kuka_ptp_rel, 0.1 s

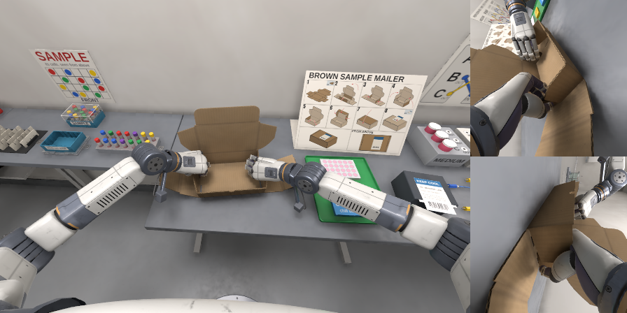R joints 42 41 -72 98 56 -17 -64, 570 -53 28, 77 18 -61, -18 98 6, 28, tips 15 22 124, 21 66 125, 4 66 126, -12 66 122, -28 68 110. L joints 25 43 -40 106 57 -52 -50, 533 159 30, 43 6 -90, -19 98 -2, 0, tips 12 -41 123, 23 -52 125, 1 -53 125, -10 -42 56, -22 -42 51. Torso joints 713. Base. Head 3 50. Camera 123 4 620, 64 4 -77, 6 -100 0

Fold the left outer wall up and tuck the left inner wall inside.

R: PTP_REL {A1 -1.89, A2 -1.14, A3 2.81, A4 0.02, A5 -4.19, A6 -2.59, A7 2.27}
R: GRIP(27.8)
R: SET_thumb({thumb_x 0.4, thumb_y 1.4, thumb_z 0.5})
